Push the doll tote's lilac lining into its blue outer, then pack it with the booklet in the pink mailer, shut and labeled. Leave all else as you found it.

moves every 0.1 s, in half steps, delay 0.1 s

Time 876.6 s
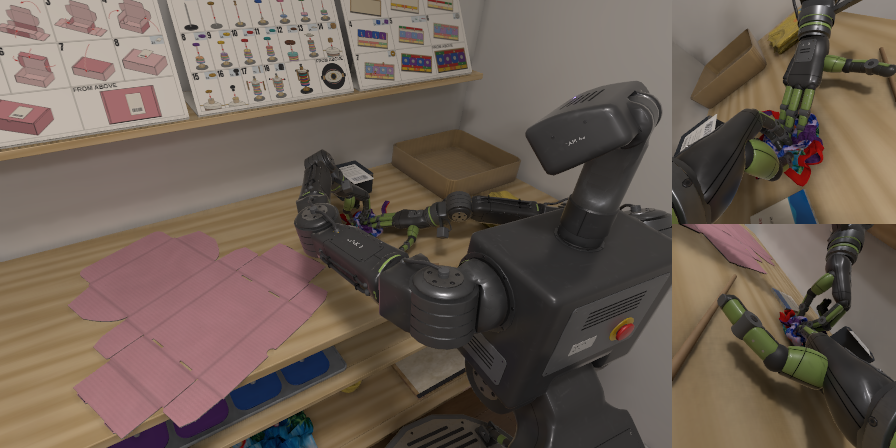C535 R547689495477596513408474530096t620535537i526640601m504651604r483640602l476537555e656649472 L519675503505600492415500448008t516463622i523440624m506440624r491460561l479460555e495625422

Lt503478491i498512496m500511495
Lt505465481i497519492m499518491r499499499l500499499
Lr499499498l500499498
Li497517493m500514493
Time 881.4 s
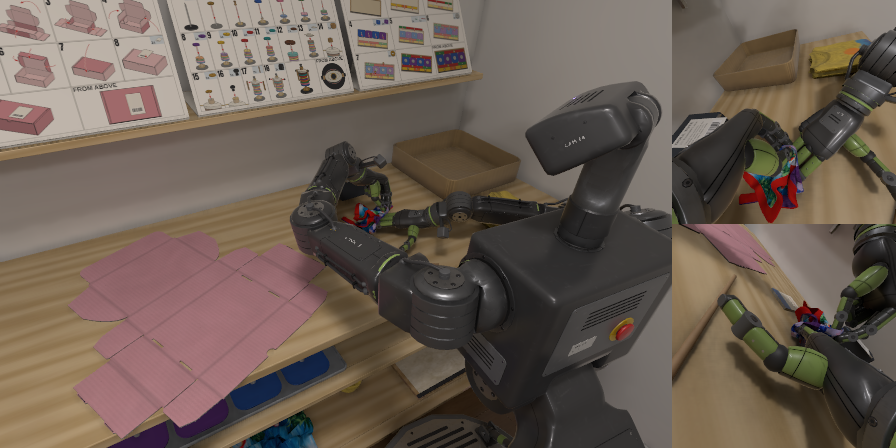C535 R548689495477596513408474530095t620535537i525640601m504650605r483640603l476537555e656649472 L538663503530593480444500417000t516455621i522441626m504449622r490457556l478458551e493622421

R499500498 L513496494
L509496495
hold
hold
hold
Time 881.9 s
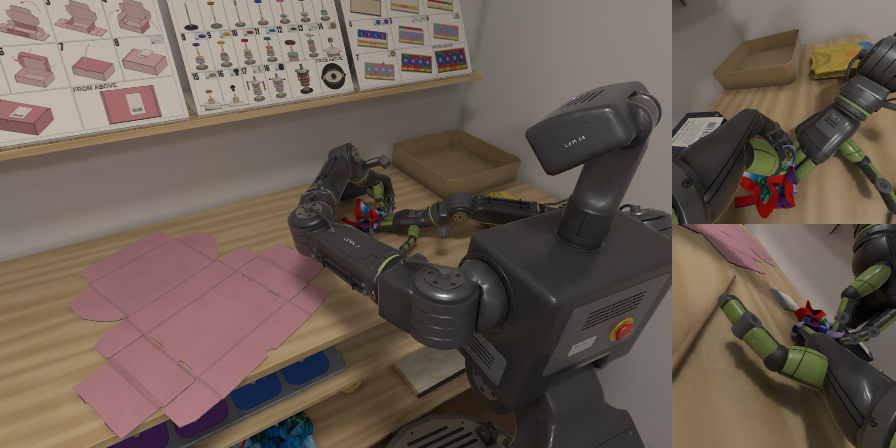C535 R548689495476596513408473530095t620535537i525640601m505650605r483639603l476537555e657649472 L540663502531593480446500416000t516454621i522441626m504449622r490457556l478458551e492623420

Lt504469481m501514492
Lt503477487i499518492m501509495r500500501l500500501
Lt500498498i501504497m501496500r500501504l500501503
Lt498517503i501492500m502484503r500502508l501502507
Lt497521503i499488500m501482503r500501505l501501504
Lt498522503i500488501m501484503
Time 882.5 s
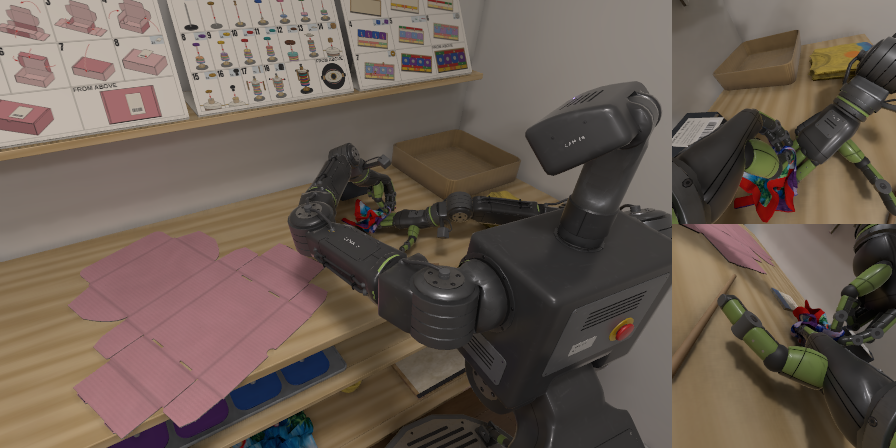C535 R547689495477596513408474530095t620535537i526640601m504650605r483639603l476537555e656649472 L540663502531593480446500416017t515467623i524435625m506435625r490459563l479460557e492623420

Lt500510501i500495500m500494501r500500502l500500502
Lt500502501m500499500
Li500501500m500502500r500500502
Lr500500502l500500501
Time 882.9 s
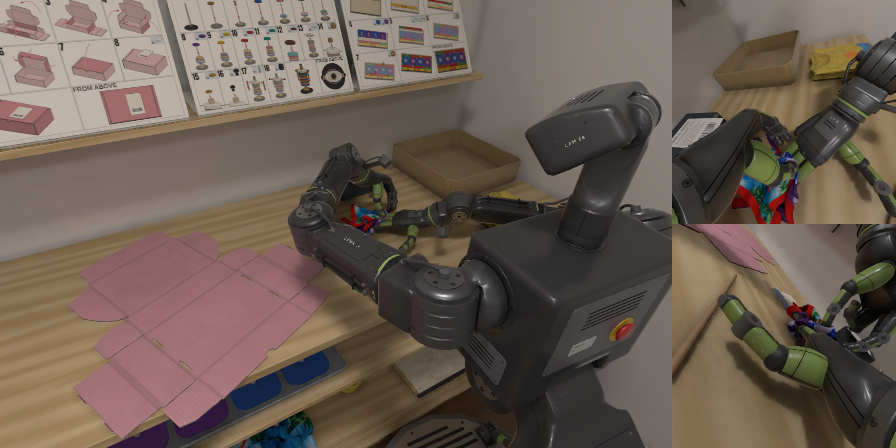C535 R547689495477597513408475530095t620535537i526640601m504650606r483639603l476537555e656649472 L540663502531593480446500416031t515477625i524431625m506430626r490459565l478460558e492623420

Lm500501500r500501501
Lr500501501
Ll501501501
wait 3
L502496499
L503490497
L506486498
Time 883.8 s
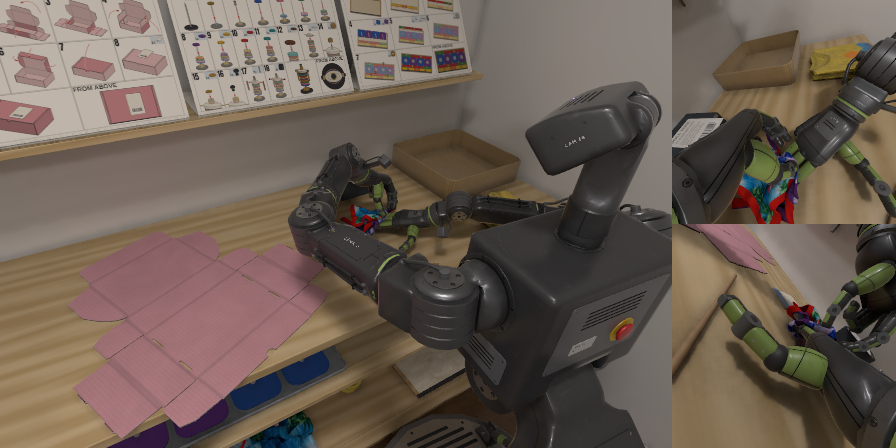C535 R547689495477597513408475530095t620535537i526640601m504650606r483639603l476537555e656649472 L540663502531593480446500416030t515476625i524431625m506431626r490460566l479461560e492623420

L507482499501496502500
L508478504504494502500
L505476509509490505500
L506474513513484510500e489476493
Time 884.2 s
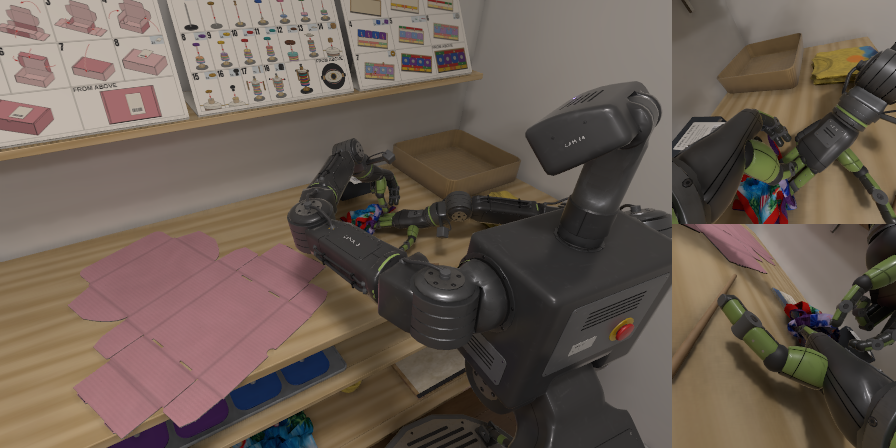C535 R547689495477597513408475530095t620535537i526640601m504650606r483639603l476537555e656649472 L542658504530594484450502414030t515476625i524431625m506431626r490460566l479461560e491620420

L505480519513480512500e492470494
L502486524516476513500
L502496530516474513500
L501500533516474513500
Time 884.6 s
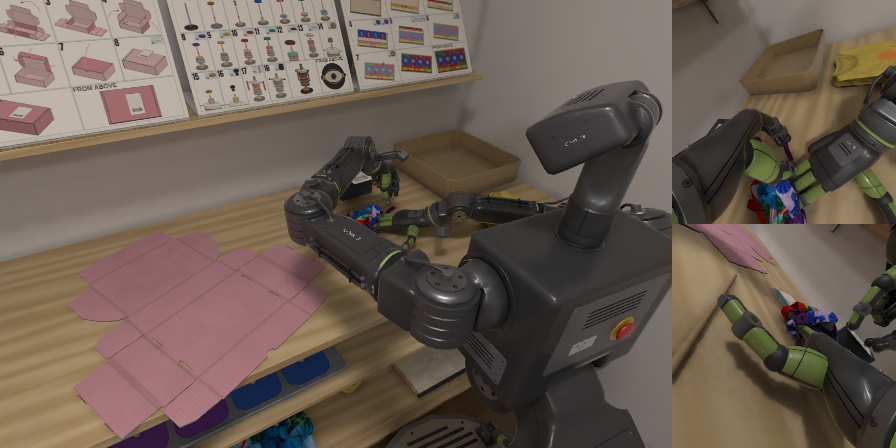C535 R547689495477597513408475530095t620535537i526640601m504650606r483639603l476537555e656649472 L542656509523597498463507407030t515476625i524431625m506431626r490460566l479461560e490615419

L501502533516476510500
L500506531516476510500
L499504524512480508500
L501500517508486506500
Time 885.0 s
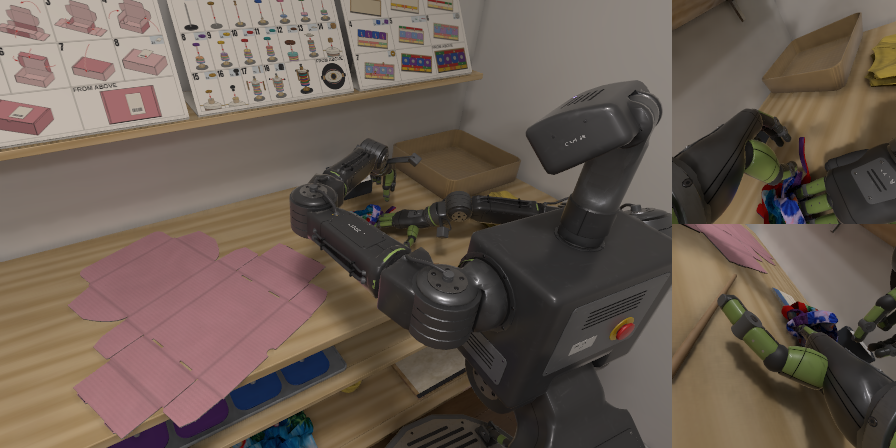C535 R547689495477597513408475530095t620535537i526640601m504650606r483639603l476537555e656649472 L542657518514598513481515403030t515476625i524431625m506431626r490460566l479461560e492612421

hold
L500498500501498502500
hold
hold
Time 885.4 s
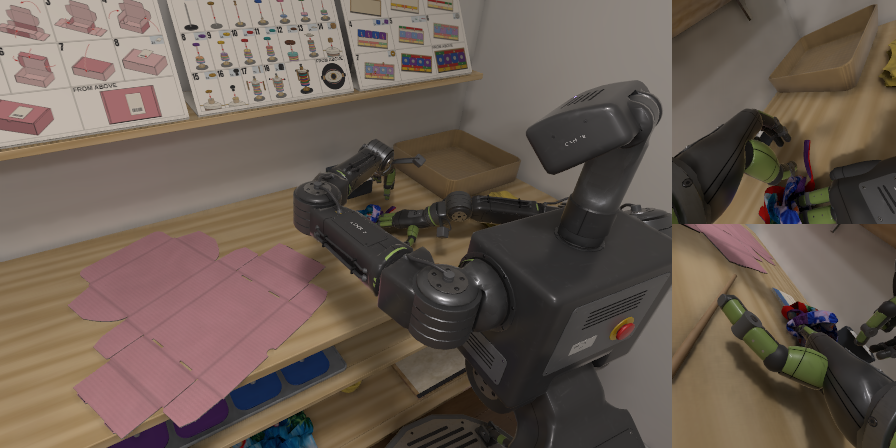C535 R547689495477597513408475530095t620535537i526640601m504650606r483639603l476537555e656649472 L542657519512598515483517403030t515476625i524431625m506431626r490460566l479461560e493612422

L502502499500496500500
L501504502498488501500
L503510503494480502500
L504512505493472504500e528490521
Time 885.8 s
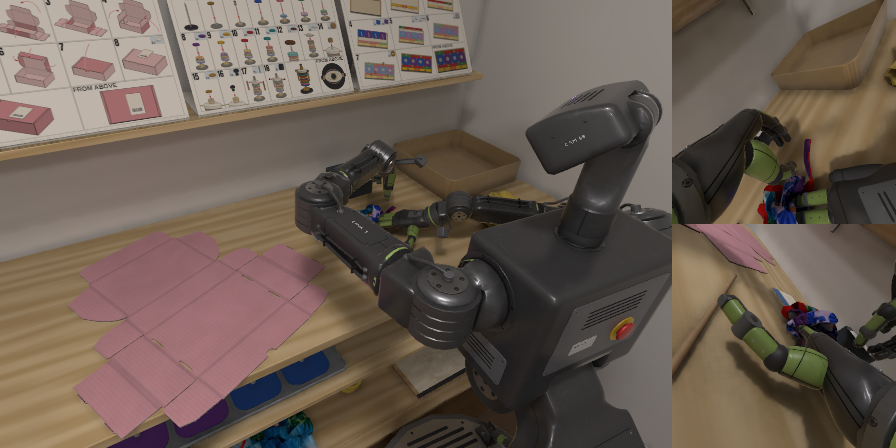C535 R547689495477597513408475530095t620535537i526640601m504650606r483639603l476537555e656649472 L542659519510598514489515402030t515476625i524431625m506431626r490460566l479461560e494611423

L505514506491468502500e532484520
L505514506491466502500e536488522
L504516505490466503500e542498525
L505512506491466505500e546498524
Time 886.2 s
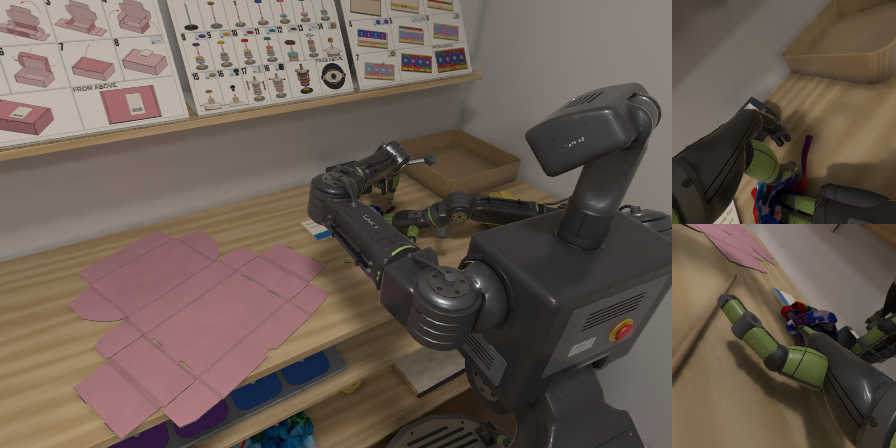C535 R548689495477597513408474530095t620535537i526640601m504650606r483639603l476537555e656649472 L543663521505600509516508402030t515476625i524431625m506431626r490460566l479461560e502609428

L505518506490466503500e552504527
L505516506490466503500
L502514506493470504500
L501522502493478504500e538522515
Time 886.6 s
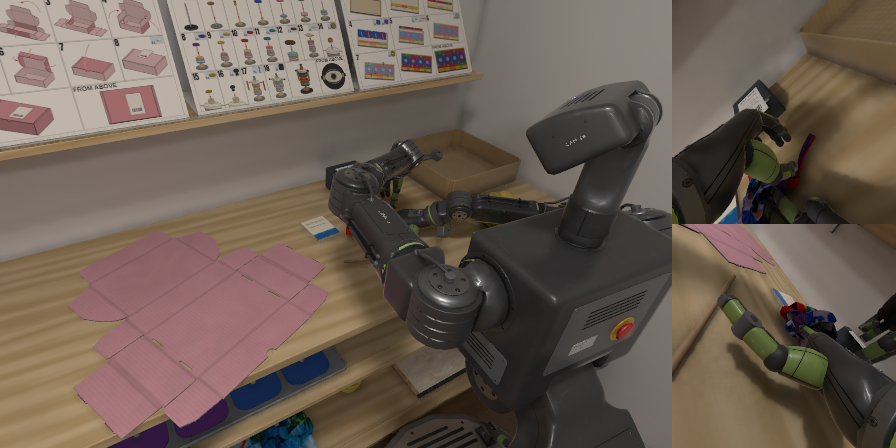C535 R548689495477597513408475530095t620535537i526640601m504650606r483639603l476537555e656649472 L544667523501600502540501408030t515476625i524431625m506431626r490460566l479461560e513610433

L500520500496488501500e523524509
Re498500501 L500522497498494501500e511526504
L500524497e507530499
Re499500498 L500524497e503526500
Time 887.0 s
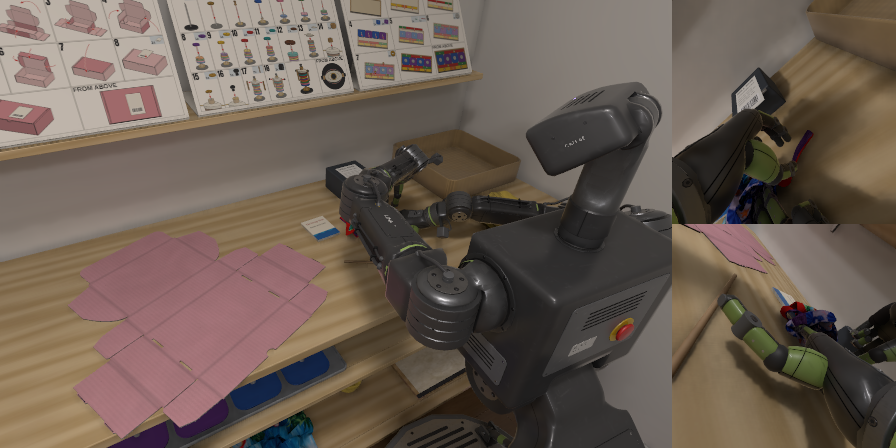C535 R548689495477597513408475530095t620535537i526640601m504650606r483639603l476537555e656649472 L544672523500600499546500411030t515476625i524431625m506431626r490460566l479461560e516614434

L499522498e502522499
L499522496e502526499
L500512497e503512500
L499508498e503504500
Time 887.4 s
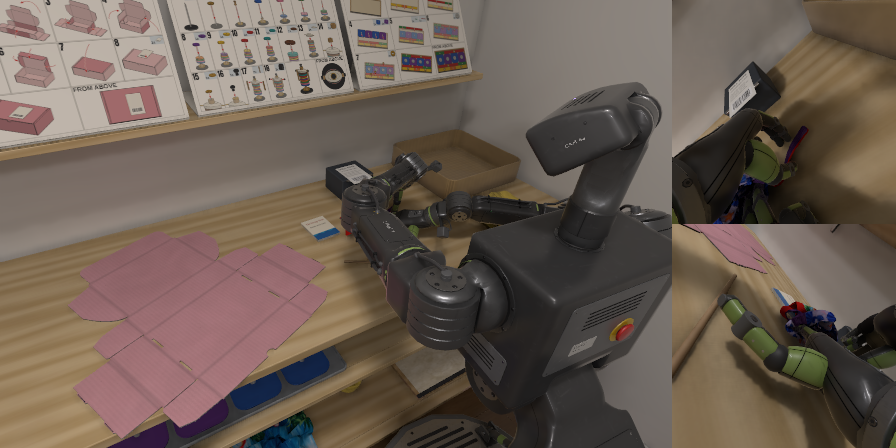C535 R548689495477597513408474530095t620535537i526640601m504650606r483639603l476537555e656649472 L544677523500600500546500411030t515476625i524431625m506431626r490460566l479461560e517620434

Le502504499
hold
hold
Lt501499499
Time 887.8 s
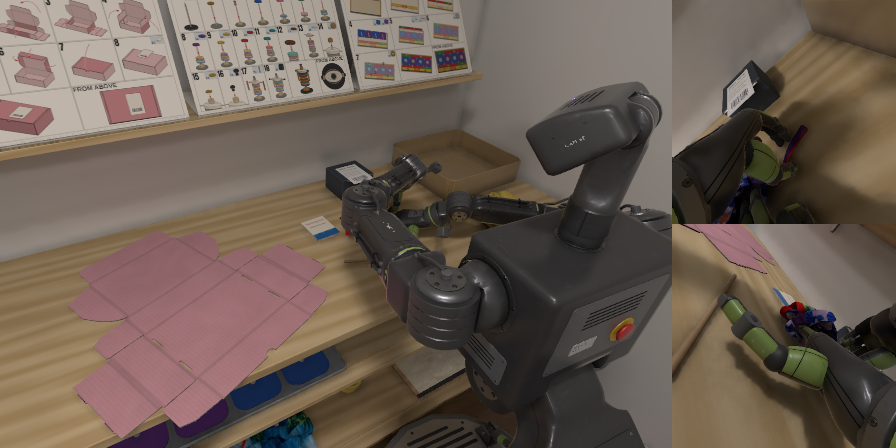C535 R548689495477597513408475530095t620535537i526640601m504650606r483639603l476537555e656649472 L544678523500600500546500411030t515476624i524431625m506431625r490460566l479461560e517620434

hold
Lt501494500i500505500m500505500
Lt500496500
Lt500496500i500505500m500505500
Lt500495500i500505500m500506500
Li500505500m500505500
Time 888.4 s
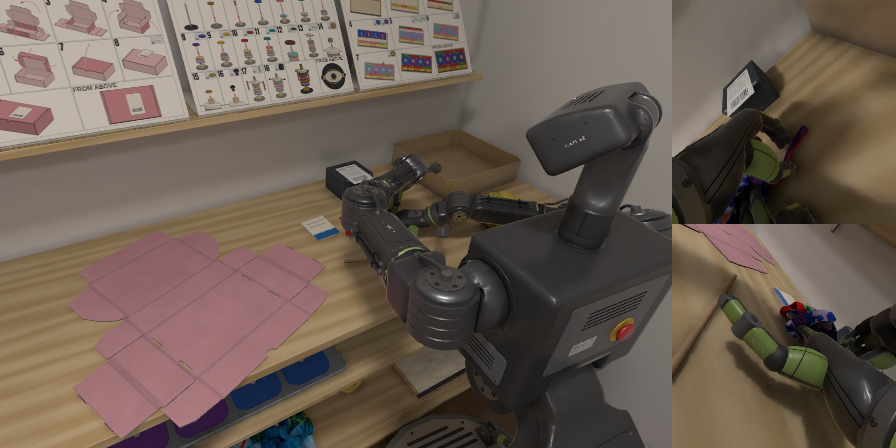C535 R548689495477597513408475530095t620535537i526640601m504650606r483639603l476537555e656649472 L544678523500600500546500411020t515472624i524436625m506436626r490460566l479461560e517620434

Lt500496500i500505500m500506500
Lt500495500i500505500m500506500
Lt500495500i500505500m500506500
Lt500495500i500505500m500506500
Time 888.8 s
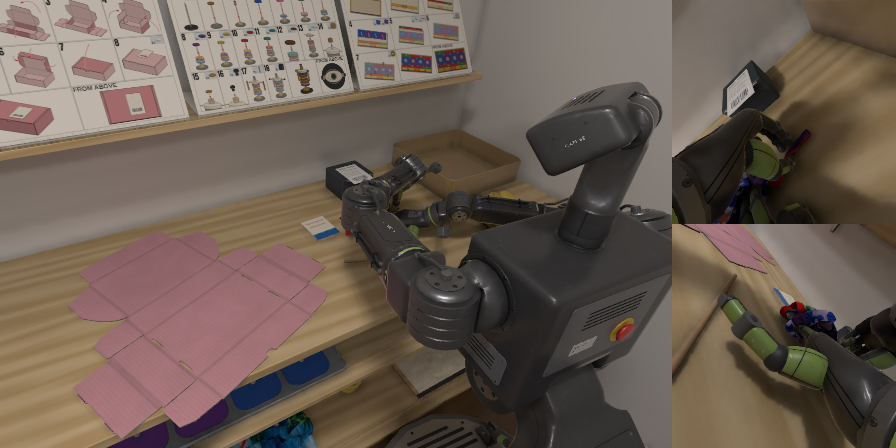C535 R548689495477597513408475530095t620535537i526640601m504650606r483639603l476537555e656649472 L544677523500600500546500411009t515467625i524443626m506444626r490460566l479461560e517620434

Lt500494500i500506500m500506500
Lt500494500i500506500m500506500
Lt500493500i500506499m500505500
Lt500492499i500505498m500504499
